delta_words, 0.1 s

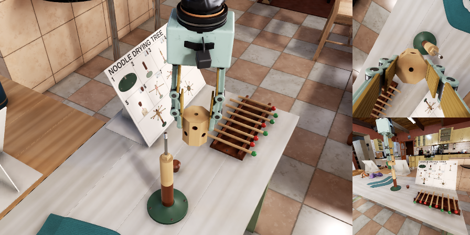R 45 518 569, 0 100 0, -99 0 12, 57. Camera 856, 0 67 74, 100 0 0

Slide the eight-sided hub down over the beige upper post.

R left 43 up 29 near 8 ccw 12 close 14
